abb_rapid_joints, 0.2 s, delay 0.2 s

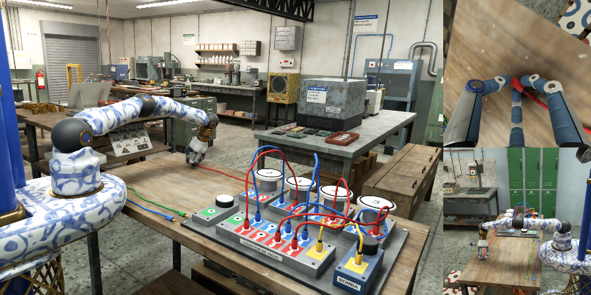R joints -20 77 -52 52 79 84 60, 677 124 878, -3 46 -89, 6 -88 -46, 19, tips 0 -21 146, 14 8 146, -14 7 146. Torso joints 572. Base. Camera -360 -937 1363, 74 62 -26, 65 -76 3
MoveAbsJ [-20.3,76.8,-51.9,51.6,79.4,83.6,60.0], vmax, fine, tool0;
g_MoveTo 19.0;
Set_thumb [0.0,-21.1,146.2];
Set_index [14.1,7.7,146.4];
Set_middle [-13.7,6.9,145.9];
Set_torso [572.4];
Set_base [0.0,0.0,0.0];

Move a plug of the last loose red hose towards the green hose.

MoveAbsJ [-7.9,81.5,-41.2,43.7,88.0,91.9,55.3], vmax, fine, tool0;
g_MoveTo 3.3;
Set_thumb [0.0,-20.0,145.3];
Set_index [10.5,6.0,144.5];
Set_middle [-10.5,5.8,144.6];
Set_base [0.0,-0.1,0.0];
